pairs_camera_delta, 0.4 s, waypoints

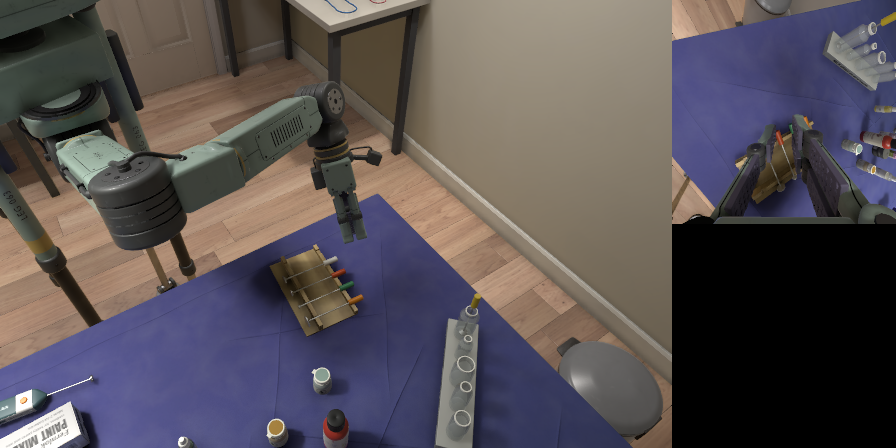R 32 9 922, 25 88 40, 10 38 -92, 20. Base. Camera 802, 0 -67 -74

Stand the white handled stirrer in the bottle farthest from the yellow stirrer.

position x=-31 y=-8 z=+28 rotation rx=-2.0 ry=-17.2 rz=+6.8 | base forward=+0 left=+0 turn_left=+0.0
